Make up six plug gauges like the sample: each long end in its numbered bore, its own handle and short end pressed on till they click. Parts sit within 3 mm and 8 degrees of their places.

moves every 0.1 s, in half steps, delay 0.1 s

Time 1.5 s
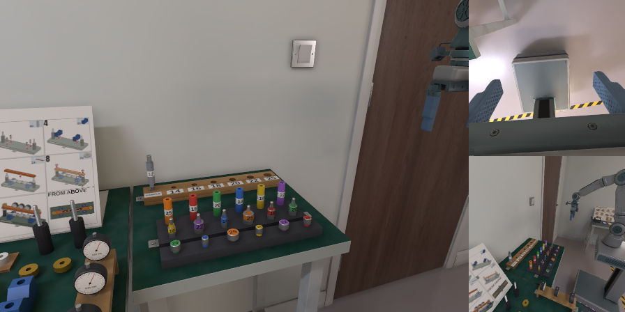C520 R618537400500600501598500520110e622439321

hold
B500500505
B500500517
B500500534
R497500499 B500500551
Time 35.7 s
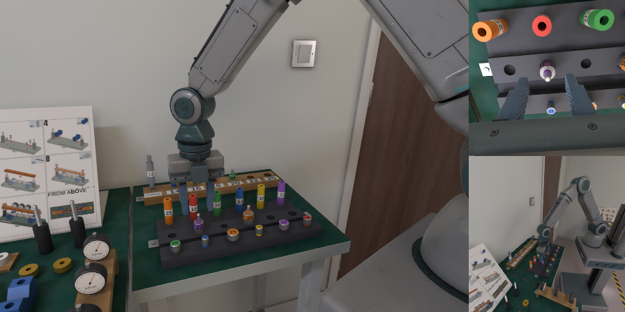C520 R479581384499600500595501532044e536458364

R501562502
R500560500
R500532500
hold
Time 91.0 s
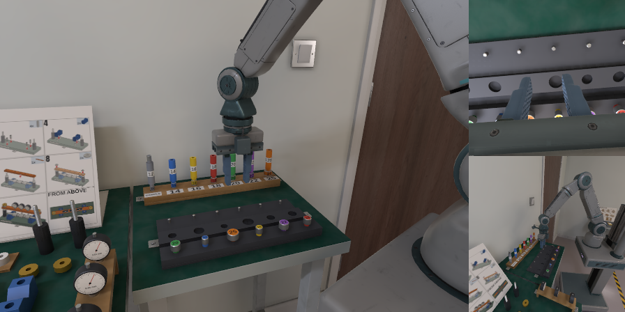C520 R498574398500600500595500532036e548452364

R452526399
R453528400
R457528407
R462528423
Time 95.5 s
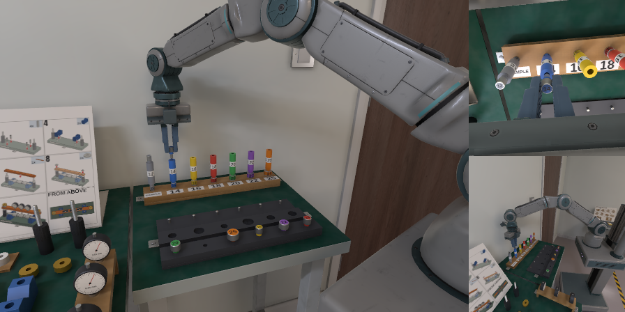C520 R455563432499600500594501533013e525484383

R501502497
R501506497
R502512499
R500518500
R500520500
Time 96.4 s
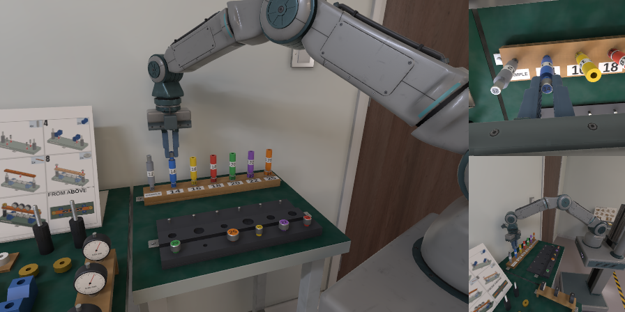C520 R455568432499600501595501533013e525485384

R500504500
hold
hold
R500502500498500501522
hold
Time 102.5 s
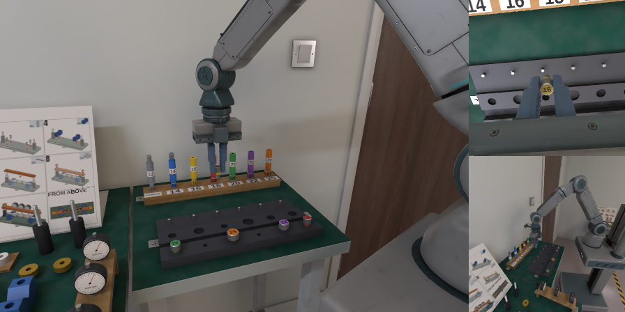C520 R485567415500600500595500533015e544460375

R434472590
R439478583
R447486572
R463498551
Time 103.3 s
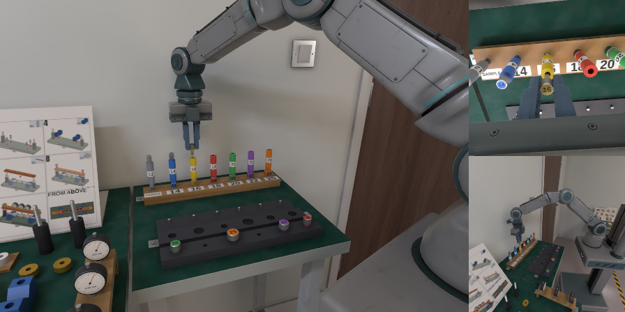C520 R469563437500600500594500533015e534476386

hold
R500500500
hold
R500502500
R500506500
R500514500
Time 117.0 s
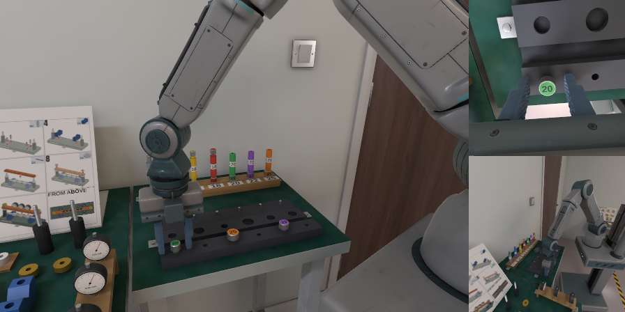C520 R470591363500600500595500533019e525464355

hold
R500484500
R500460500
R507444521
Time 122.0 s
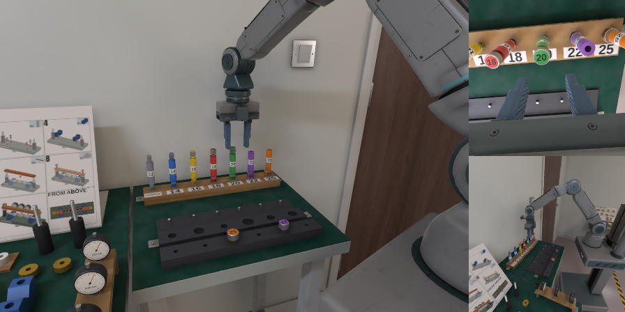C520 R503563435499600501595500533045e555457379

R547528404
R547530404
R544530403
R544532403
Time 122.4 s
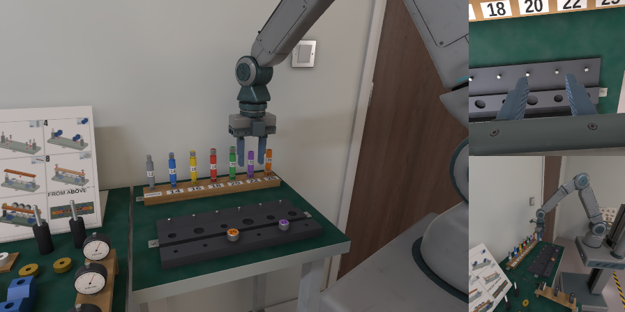C520 R512569416499600501595500533045e559449370

R545534405
R545536405
R544538406
R539538415
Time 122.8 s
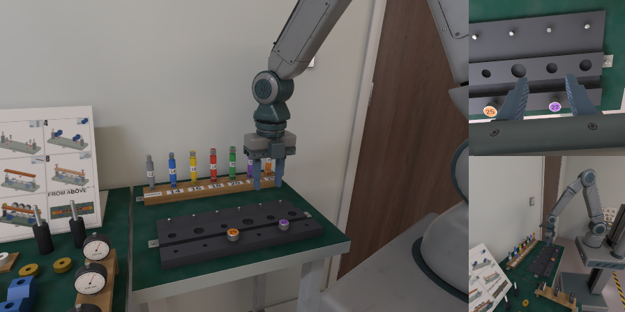C520 R521576396499600501595500532045e561446362

R533538429
R523532452
R511526478
R504518494
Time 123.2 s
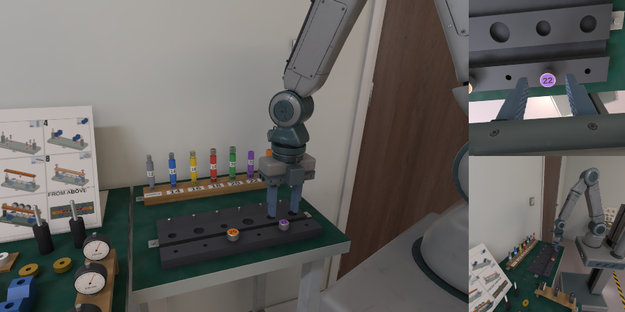C520 R527583383500600501595500533045e558446361

hold
hold
hold
R498514501
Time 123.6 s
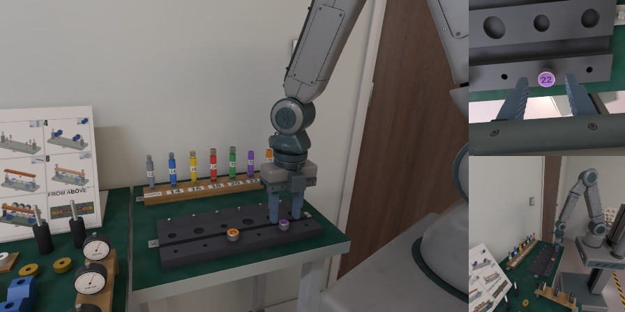C520 R527585383500600500595500532045e557447362

R498530501
R498532501
R498520501
R500508500
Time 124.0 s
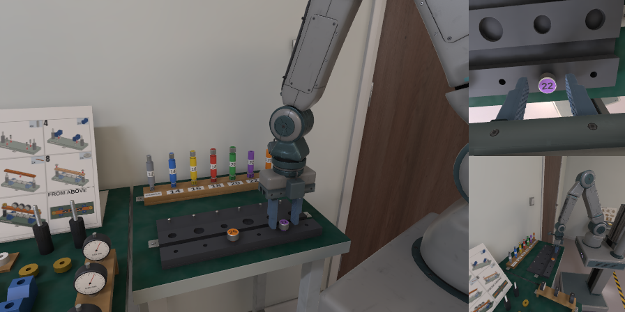C520 R527590383500600500595500533045e553450365

hold
hold
R502500499500500500460
R502500499500500500460
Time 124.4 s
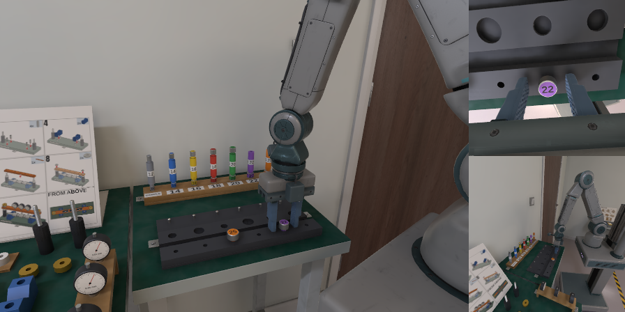C520 R527591383500600500595500532045e553450365

R500500500500500500460
R500500500500500500490
R500494500500500500490
R500472500500500500490
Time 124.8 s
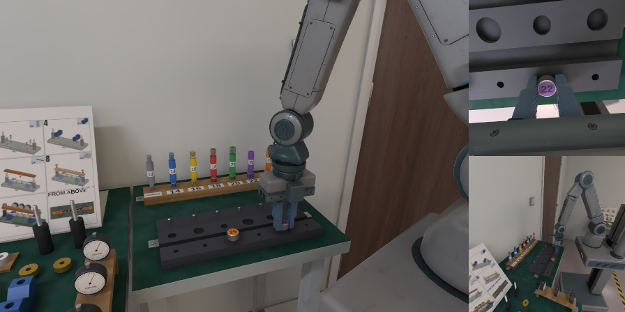C520 R527591383500600500595500532021e553450365

R499448507
R491442539
R484448574
R478458597
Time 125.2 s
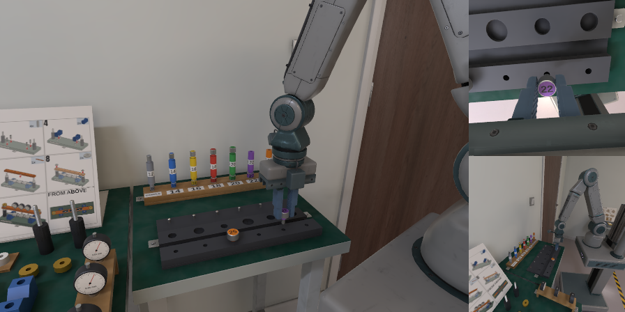C520 R526581388499600501595500532021e560446362

R479462603e518510536
R476464602
R477464604
R476466602
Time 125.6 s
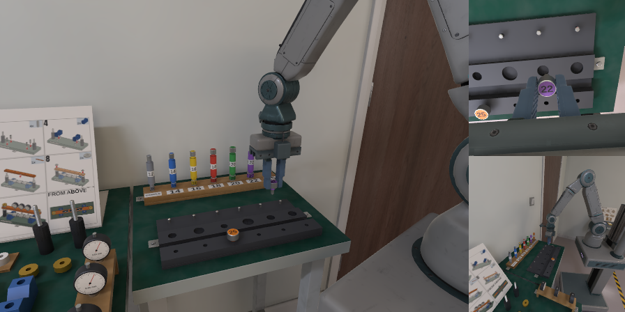C520 R521573408500600500595500532021e563448370

R477466604
R477468604
R477470604
R477472604
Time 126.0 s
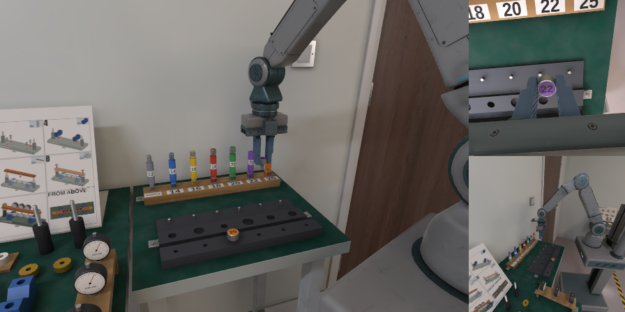C520 R517567429500600500595500533021e561454378

R476474602
R481480591
R486490573
R491504543
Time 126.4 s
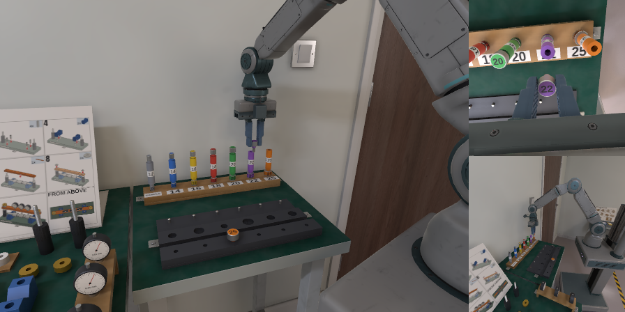C520 R513562448500600500595500533021e559462388

R495514516
R498512501
hold
hold
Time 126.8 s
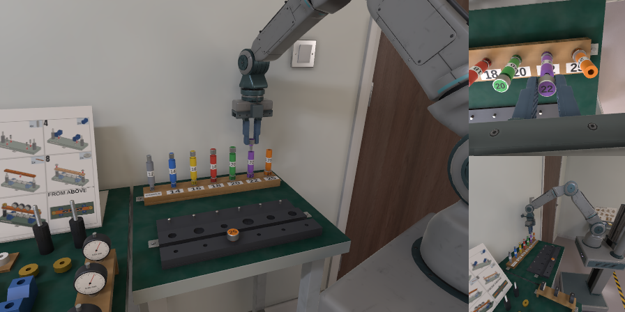C520 R512564452500600500595500533021e558464389

hold
R501502497
R501506497
R501512497
R499518498
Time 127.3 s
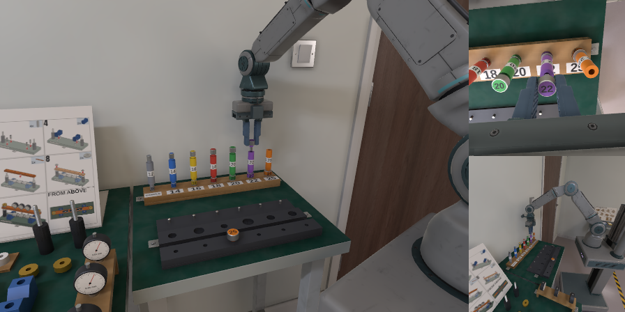C520 R512565452500600500595500533021e557464389

R500520500
R500522500
R502524499
R502524499
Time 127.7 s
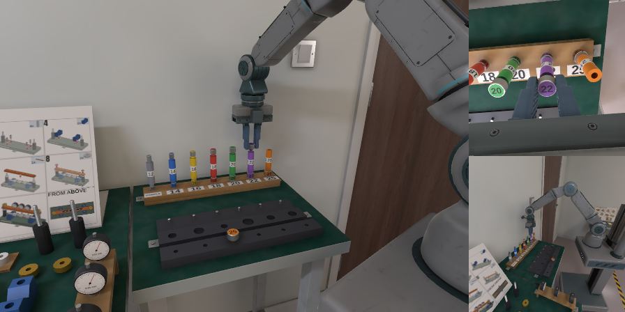C520 R512567452500600501595500533021e557465390

R500518500
R500504500
hold
hold
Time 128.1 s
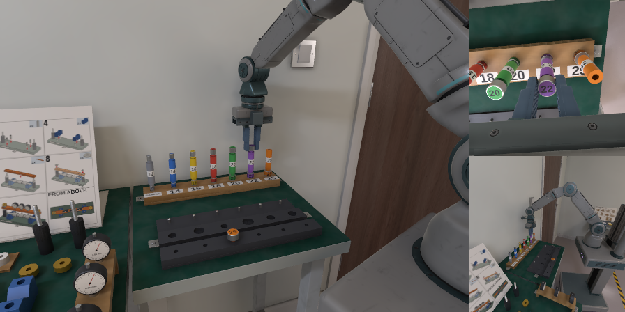C520 R512568452500600501595500533021e557465390

R500502500500500500522
hold
hold
hold
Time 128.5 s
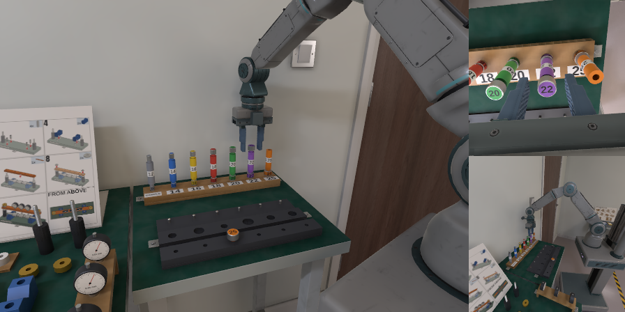C520 R512569452500600501595500533043e557465391

R500494500
R500476500
R499458494500500500505
R493462461
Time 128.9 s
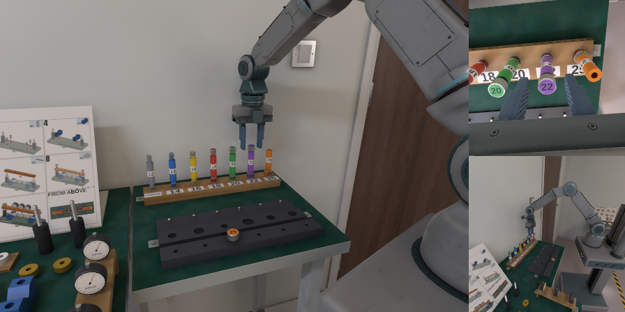C520 R512564451500600501595500533048e557463389

R487482421
R481504397
R483516394
R484522396
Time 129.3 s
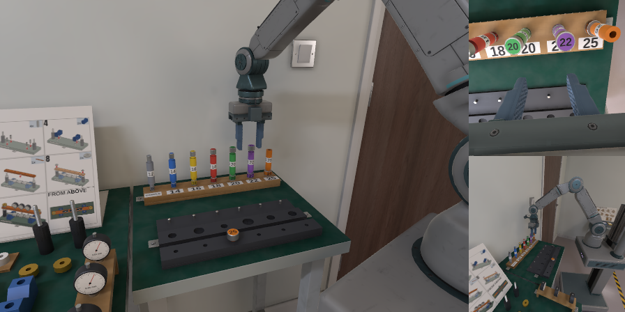C520 R509564434500600501595500532048e557456379

R483524396
R483524396
R484526398
R484528398
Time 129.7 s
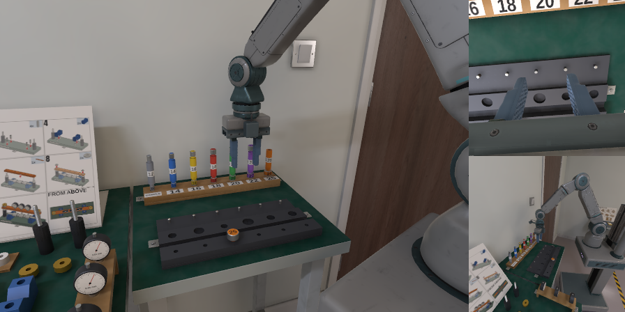C520 R505569413500600501595500532048e555451370

R484530398
R482530399
R483530401
R484532400
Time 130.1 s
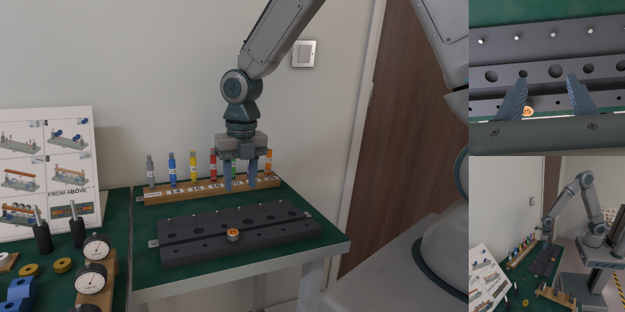C520 R501575392500600501595500532048e551450363

R485534402
R486534415
R488532434
R492528463
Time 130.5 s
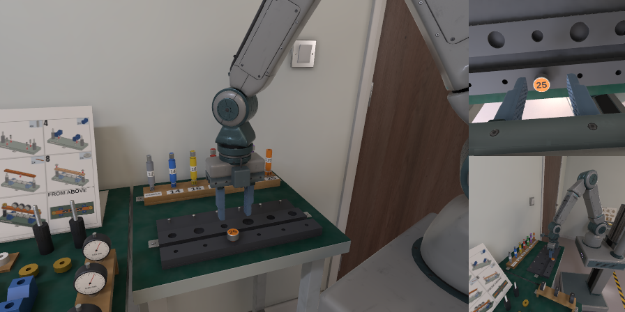C520 R499582375500600501595500532048e545451357

R497522486
R500512500
hold
hold
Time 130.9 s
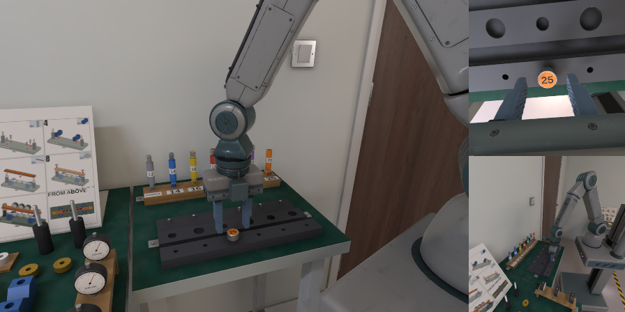C520 R498585373500600500595500532048e543452358

hold
R500516500
R500530500
R502532499
R500520500
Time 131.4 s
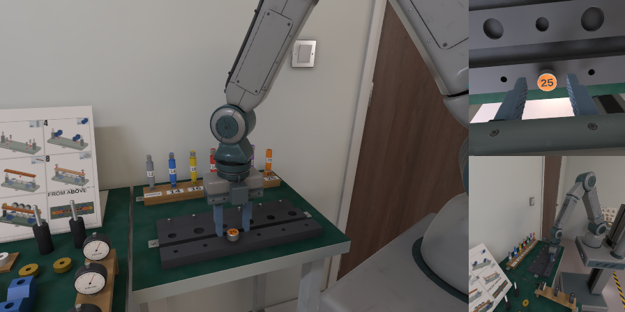C520 R498589373500600500595500532048e540454359

R502508499
R500504500
hold
R500500500498500501460
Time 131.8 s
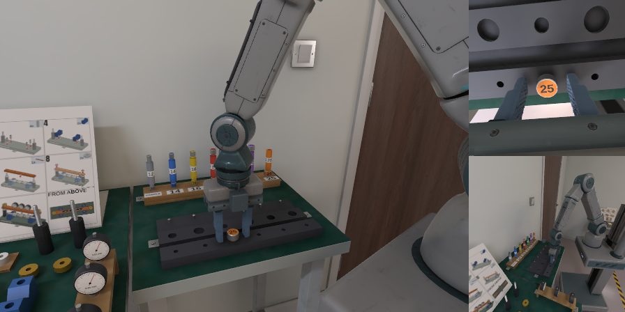C520 R498591373500600500595500532048e539455359

R500498500498500501460
R500498500500500500464
R500500500
R500496500e505498506
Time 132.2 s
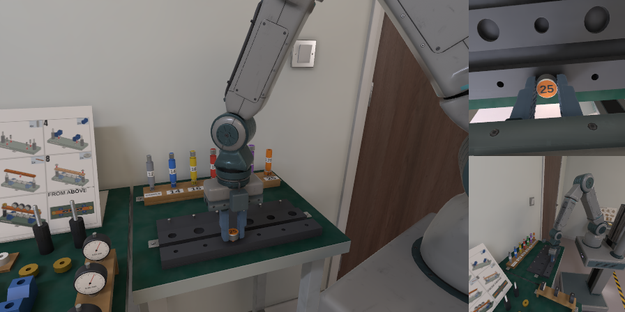C520 R498591373499600500595501532024e539455360

R500474500e522486500
R502448508
R514442540
R527450578
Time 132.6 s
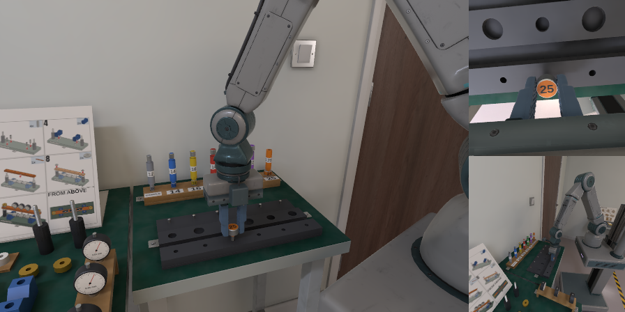C520 R498584374499600500595501533024e546451359

R535462603
R535464608
R535468608
R535470608
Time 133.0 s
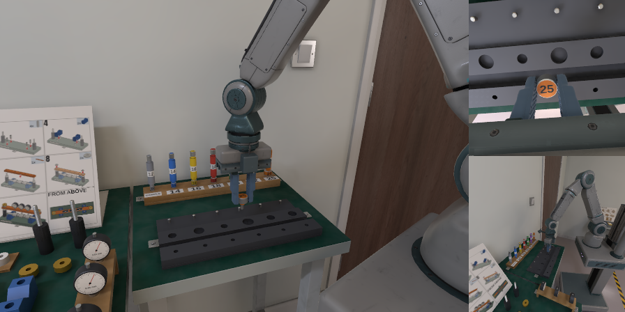C520 R505576394499600500595501533024e554450366

R535470608
R535470608
R536470610
R536472610
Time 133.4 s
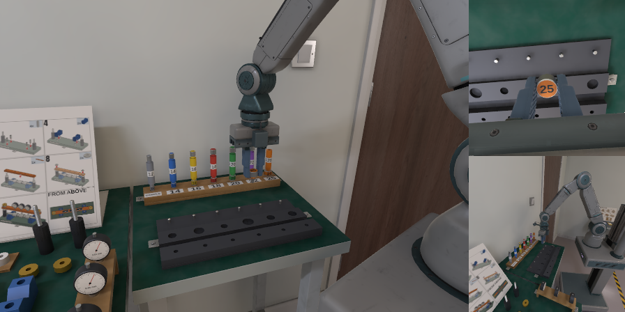C520 R512570416500600500595500533024e560451373

R536472610
R535474608
R536476610
R535478608
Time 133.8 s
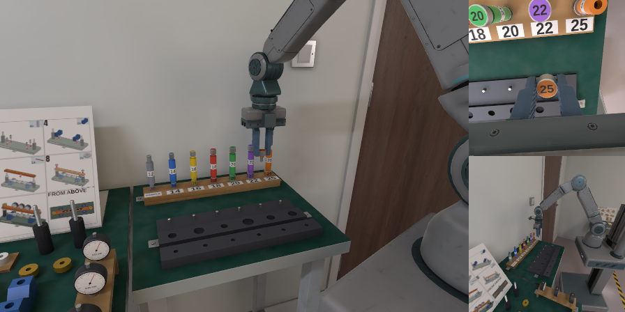C520 R520564438500600500595500533024e563456382

R531484594
R525494575
R516506544
R506514517
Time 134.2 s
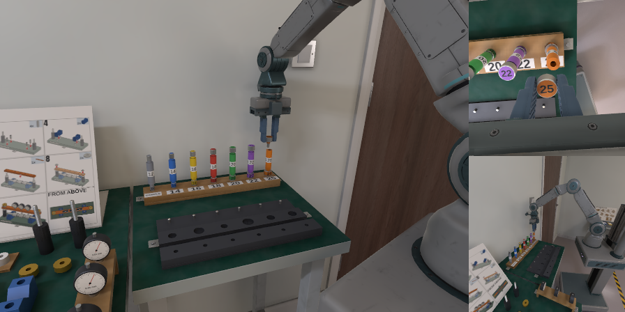C520 R526562456500600500595500533024e565461390

hold
hold
hold
hold
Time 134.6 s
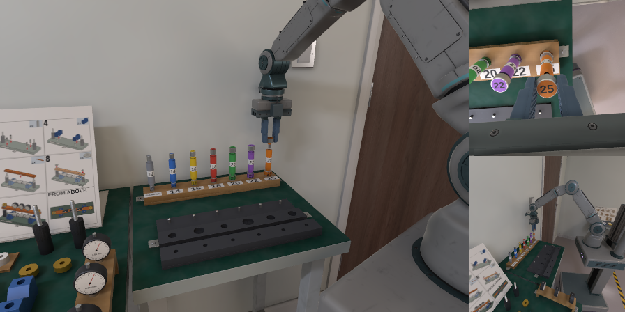C520 R526563457500600500595500533024e565462390

R499502498
R499506498
R501512497
R502518499
R500520500
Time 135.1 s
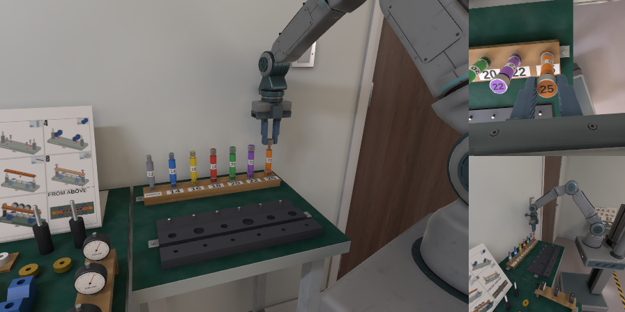C520 R526566457500600500595500533024e564462391

R500522500
R500526500
R500524500
R500516500
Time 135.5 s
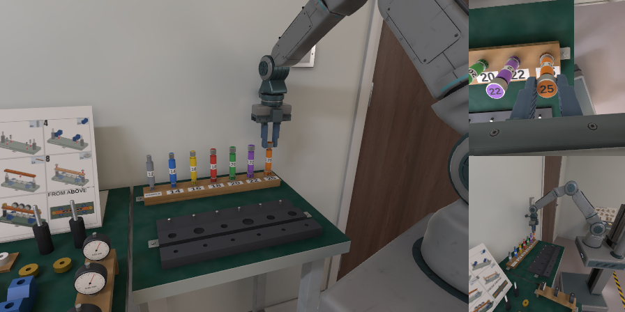C520 R526568457500600501595500533024e564463392

R500502500
hold
hold
R500500500
hold
